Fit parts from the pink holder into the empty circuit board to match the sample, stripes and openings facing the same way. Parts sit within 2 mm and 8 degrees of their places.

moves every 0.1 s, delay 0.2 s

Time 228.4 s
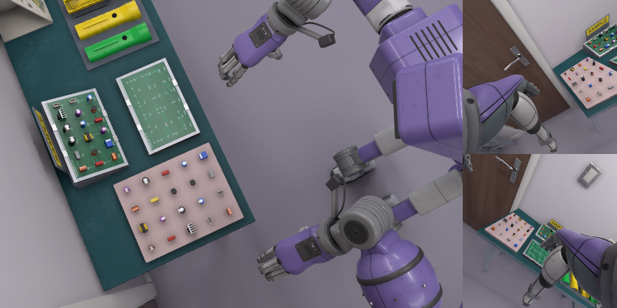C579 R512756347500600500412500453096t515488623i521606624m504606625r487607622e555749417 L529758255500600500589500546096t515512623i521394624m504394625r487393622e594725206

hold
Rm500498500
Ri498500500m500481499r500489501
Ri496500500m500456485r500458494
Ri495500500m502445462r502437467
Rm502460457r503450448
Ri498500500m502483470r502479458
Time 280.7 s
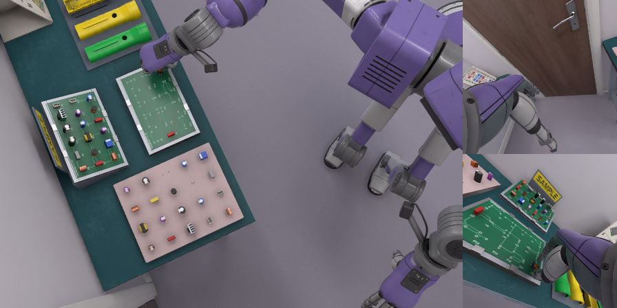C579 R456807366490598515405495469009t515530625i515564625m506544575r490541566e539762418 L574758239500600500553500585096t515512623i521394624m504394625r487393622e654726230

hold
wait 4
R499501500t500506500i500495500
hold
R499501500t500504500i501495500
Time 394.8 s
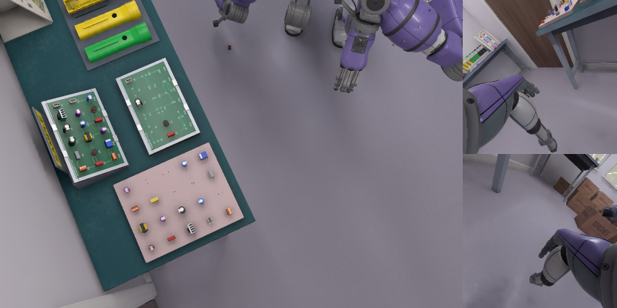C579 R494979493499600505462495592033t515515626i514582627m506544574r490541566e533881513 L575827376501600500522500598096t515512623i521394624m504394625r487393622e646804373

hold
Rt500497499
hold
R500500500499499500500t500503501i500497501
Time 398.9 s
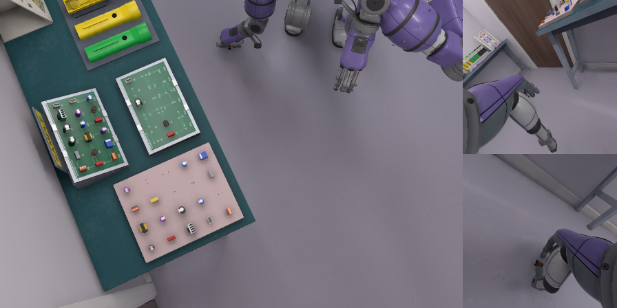C579 R502999469499600500400499496012t517528607i518566608m506544574r490541567e531892489 L575827376501600500522500598096t515512623i521394624m504394625r487393622e646804373

R500504500
R500503500
hold
L500500500
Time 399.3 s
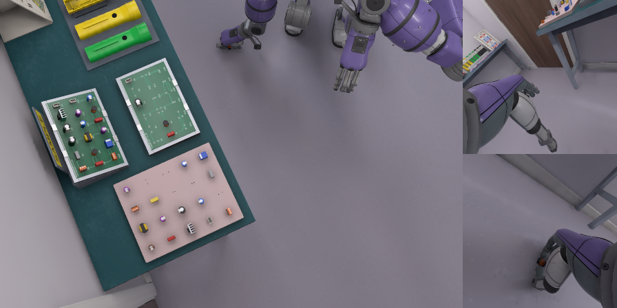C579 R503999469499600500400499496012t517528606i518566607m506544574r490541567e533894480 L575827376501600500522500598096t515512623i521394624m504394625r487393622e646804373

Rt501499501
Ri500500501
hold
Ri500500502
Ri499500502
hold
Rt501502501i500498501
Rt500504501i500496501
R500502500
Ri500496501
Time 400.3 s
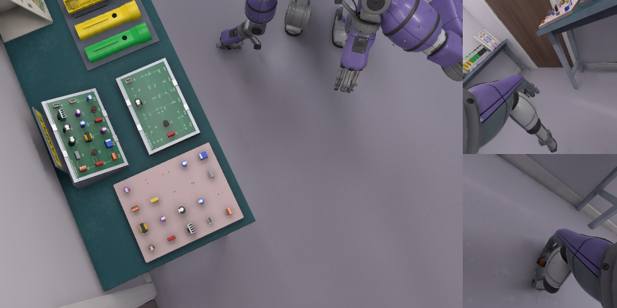C579 R502999469499600500400499496012t517528606i518565607m506544574r490541567e533894480 L576827376501600500522500598096t515512623i521394624m504394625r487393622e647804373

Ri500496501
R501501500500500500500
Rt500499501i500496501
hold
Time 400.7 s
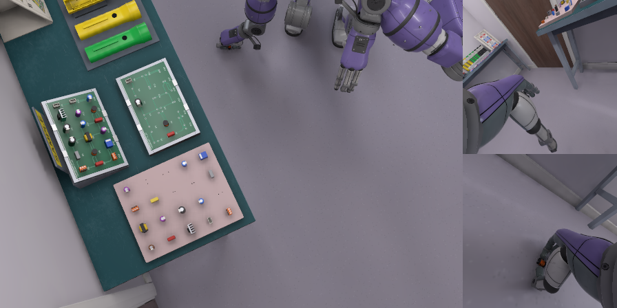C579 R502999469498600500400498497010t517529606i518563607m506544574r490541567e533894479 L576827376501600500522500598096t515512623i521394624m504394625r487393622e647804373

Ri501496501
Ri500496501
Ri500496501
Ri500495501
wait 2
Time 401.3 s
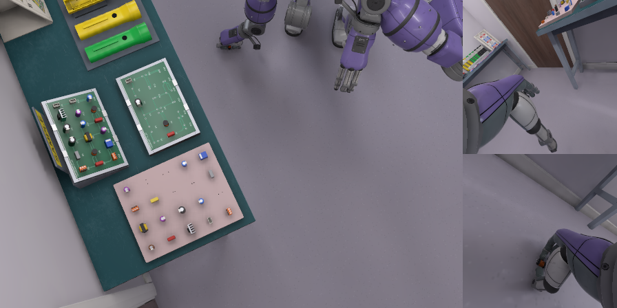C579 R502999469498600500400498497010t517528606i518560608m506544574r490541567e533894479 L576827376501600500522500598096t515512623i521394624m504394625r487393622e646804373

Ri500495500
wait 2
Ri500496501
hold
Ri500496500
Ri500495500
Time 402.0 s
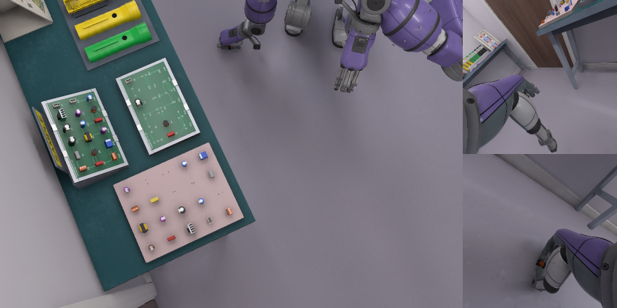C579 R502999469498600500400498497008t517528606i519557608m506544574r490541567e533894479 L576827376501600500522500598096t515512623i521394624m504394625r487393622e647804373

hold
hold
Rt500502500i500499500r500500499
Rt501504499i501497498m500500497r500500497
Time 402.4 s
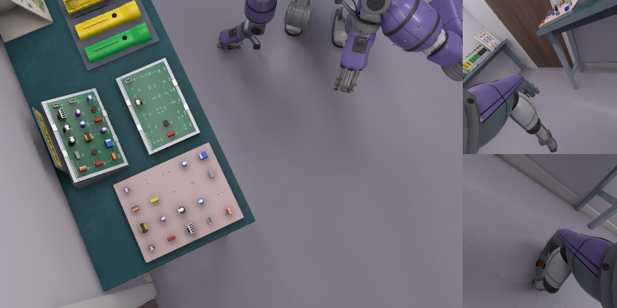C579 R502999469498600500400498497007t517528606i519555608m506544574r490541567e533894479 L576827376501600500522500598096t515512623i521394624m504394625r487393622e647804373

Rt501504499
Rm500500497r500500497
Ri500497500m500500497r500500497
hold
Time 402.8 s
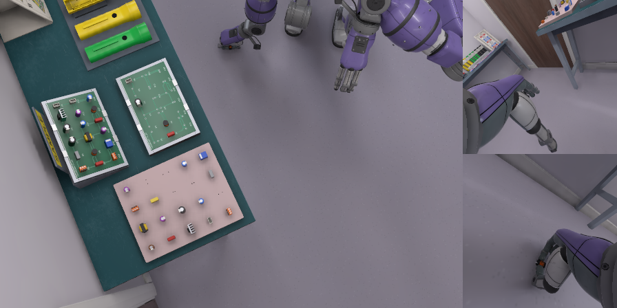C579 R502999469498600500400498497004t517531605i519555606m506544572r490541564e533894479 L576827376501600500522500598096t515512623i521394624m504394625r487393622e647804373

Rm500500497r500500497
hold
Rm500500497r500501497
R502499499
R502497499
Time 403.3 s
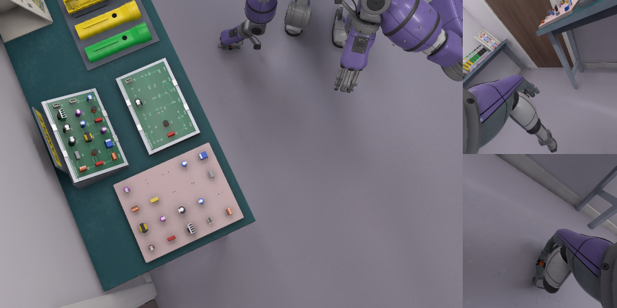C579 R502999469498600500400498496004t517531605i519555607m507544568r490541560e534894479 L575827376501600500522500598096t515512623i521394624m504394625r487393622e647804373

R501494500t500502500i501495499m500501498r500501499
R499491501t500502499i501495498
R499490500
R499490500
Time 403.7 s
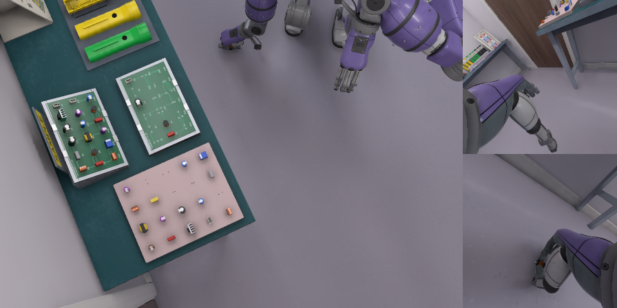C579 R503999469498600500400498496004t518531606i519555608m507544565r490542558e533893484 L575827376501600500522500598096t515512623i521394624m504394625r487393622e647804373

R500490500
R500491500
R500492500
R500493500
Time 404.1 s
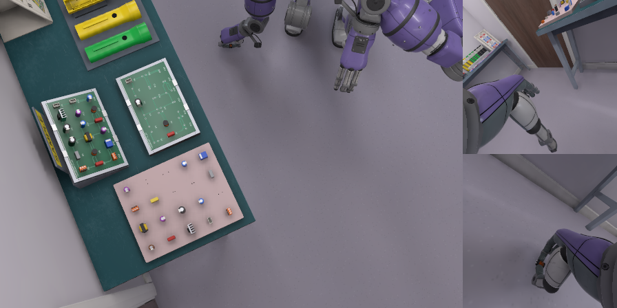C579 R503999469498600500400498496004t518531606i519555608m507545564r490543557e531890493 L575827376501600500522500598096t515512623i521394624m504394625r487393622e647804373

R500495500
R500497501
R500498500
hold
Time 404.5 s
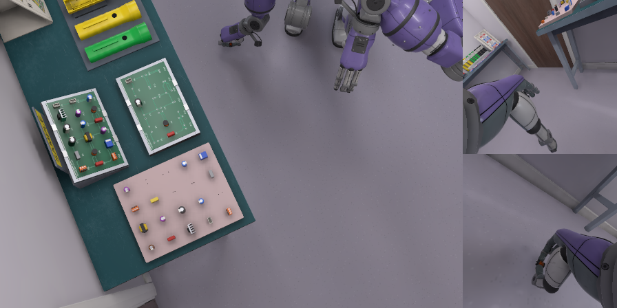C579 R503999469498600500400498496004t518531606i519555608m507545564r490543557e530889497 L575827376501600500522500598096t515512623i521394624m504394625r487393622e647804373

hold
hold
L500499500
R500497500e501497502 L500496501e500497501
R500492500e503494504 L500492501e500493501
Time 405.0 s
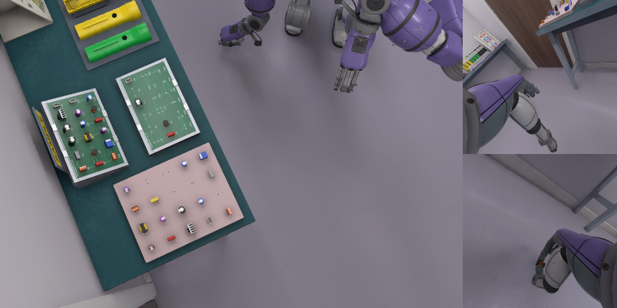C579 R503999469498600500400498496004t518531606i519555608m507545564r490543557e530889498 L575826376501600500522500598096t515512623i521394624m504394625r487393622e647804373

R500487500e505489506 L500487500e500489502
R500483500e506486506 L500483500e501485504
R500479499e506482507 L500479501e501481505
R500475499e506479510 L500474501e500479505
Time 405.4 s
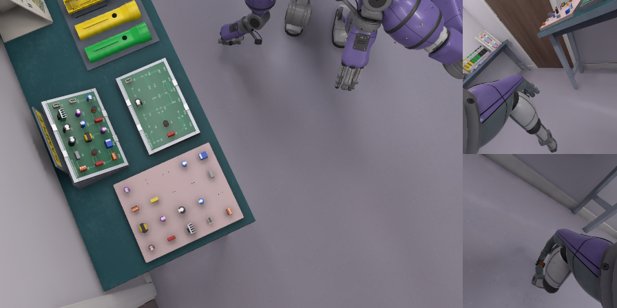C579 R502999469498600500400498496004t518531606i519555608m507545564r490543557e532884500 L575821376501600500522500598096t515512623i521394624m504394625r487393622e647799374

R500472499499500500500e506478512 L500471501e499478505
R500476499e505479507 L500475500e500481505
R500477500e505479504 L500476500e500481506
R500478499e505479502 L500478500499500500500e501481506
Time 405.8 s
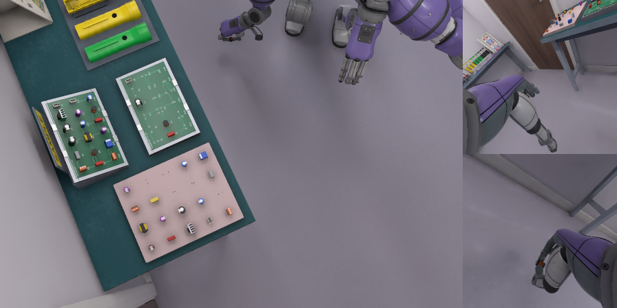C579 R502990468499600499400499496004t518531606i519555608m507545564r490543557e533878504 L575811377501600500522500598096t515512623i521394624m504394625r487393622e646792376

R500477499e505479502 L500478501e501481506
R500479499e504480499 L501479500e501482506
R500479499e504479499 L500478500e501482506
R500479499t499501499i501495496e504479498 L500479500e501481506
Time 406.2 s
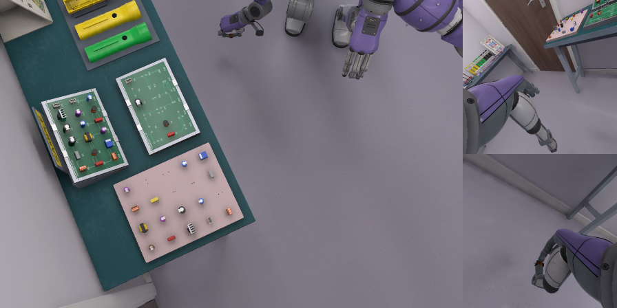C579 R502980468499600499400499497003t518531606i519554608m507545564r490543557e535869505 L575802377501600499522501598096t515512623i521394624m504394625r487393622e647784378

R500478500e504479500 L500478500e501481506
R500479500e503479499 L500479500e501481506
R500478500e503479500 L500478500e500481506
R500479499e503479499 L500480500e501482506
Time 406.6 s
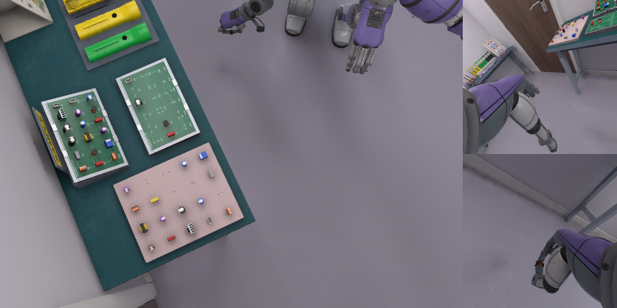C579 R502971468498600499400498496004t518531606i519554608m507545564r490543557e537860505 L576792377501600499522501598096t515512623i521394624m504394625r487393622e647776381

R500478500e503479500 L500479500e501482506
R500480500e502479498 L500480500e501482506
R500480501e502479499 L500480500e500482505
R499478500e503479500 L500479500e500482505
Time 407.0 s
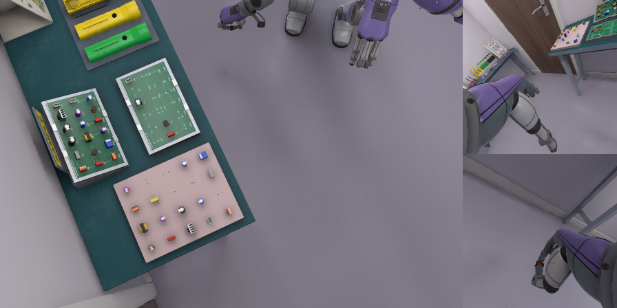C579 R502962468499600499400499496004t518531606i519554608m507545564r490543557e538851505 L576783377501600499522501598096t515512623i521394624m504394625r487393622e647768384

R500479501e503479500 L500479499e500482505
R500480500e502479499 L500479499e500482505
R500480500e502480499 L500480500e500483505
R500479500e502480500 L500480500e499484504
